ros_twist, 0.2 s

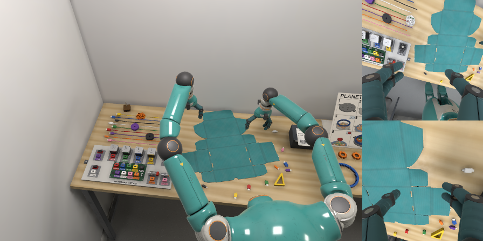R 646 -153 105, -1 13 -99, -2 -99 -13, 85, tips 0 -55 146, 12 47 147, -12 47 147. L 586 228 325, 0 -5 -100, -1 -100 5, 85, tips 0 55 146, 12 -48 147, -12 -48 147. Base. Camera -347 367 1406, 65 -7 -76, -15 -99 -3

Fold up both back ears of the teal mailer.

right_twist: {linear: {x: 0.001, y: 0.001, z: -0.029}, angular: {x: 0.00, y: 0.00, z: 0.00}}
right_gripper: {position: 0.068}
right_thumb: {thumb_x: 0.000, thumb_y: 0.023, thumb_z: -0.002}
right_index: {index_x: 0.000, index_y: -0.037, index_z: -0.051}
right_middle: {middle_x: 0.000, middle_y: -0.037, middle_z: -0.051}
left_twist: {linear: {x: 0.075, y: -0.068, z: -0.142}, angular: {x: -0.05, y: 0.01, z: -0.02}}
left_gripper: {position: 0.068}
left_thumb: {thumb_x: 0.000, thumb_y: -0.024, thumb_z: -0.002}
left_index: {index_x: 0.000, index_y: 0.034, index_z: -0.049}
left_middle: {middle_x: 0.000, middle_y: 0.034, middle_z: -0.049}
cmd_vel: {linear: {x: 0.000, y: 0.000}, angular: {z: 0.00}}
